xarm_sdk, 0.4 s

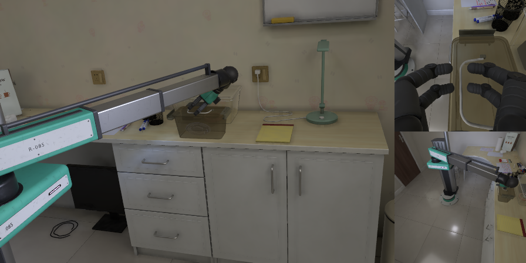R 339 887 142, -75 -1 -66, -1 100 0, 21, tips 18 -18 131, 18 18 130, -18 18 130, -18 -18 130. Camera 924 -694 695, -32 88 -36, 95 30 -10
arm.set_servo_cartesian([339.1, 887.2, 142.0, 180.0, -48.6, -179.5])
arm.set_gripper_position(138)
arm.move_thumb(18.4, -18.2, 130.7)
arm.move_index(18.4, 18.3, 130.4)
arm.move_middle(-18.4, 18.3, 130.4)
arm.move_ring(-18.4, -17.9, 130.4)

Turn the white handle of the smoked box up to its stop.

arm.set_servo_cartesian([338.8, 887.2, 138.5, 179.9, -48.7, -179.5])
arm.move_thumb(18.4, -18.1, 130.7)
arm.move_index(18.4, 18.2, 130.9)
arm.move_middle(-18.4, 18.2, 130.9)
arm.move_ring(-18.4, -18.2, 130.9)
